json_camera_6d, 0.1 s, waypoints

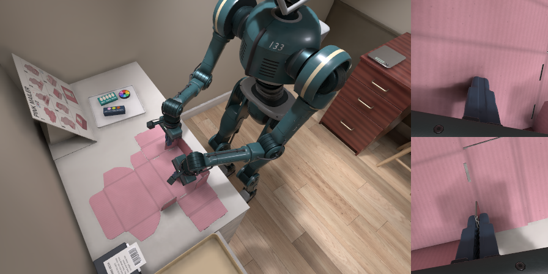R -162 23 1097, -19 64 75, -57 -69 44, 3. L -127 162 1056, -44 35 82, -44 -89 14, 0. Base. Camera 977, 5 -58 -81
{"right": {"position": [-0.162, 0.023, 1.097], "rotation": [-0.799, 0.343, -0.494, -0.571, -0.692, 0.442], "gripper": 0.003}, "left": {"position": [-0.127, 0.162, 1.056], "rotation": [-0.782, 0.299, -0.548, -0.438, -0.888, 0.142], "gripper": 0.000}, "base": [0.000, 0.000, 0.000]}

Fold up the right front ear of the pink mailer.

{"right": {"position": [-0.165, 0.034, 1.108], "rotation": [-0.805, 0.328, -0.494, -0.557, -0.705, 0.439], "gripper": 0.026}, "left": {"position": [-0.123, 0.170, 1.071], "rotation": [-0.790, 0.317, -0.525, -0.450, -0.881, 0.145], "gripper": 0.000}, "base": [0.000, 0.000, 0.000]}
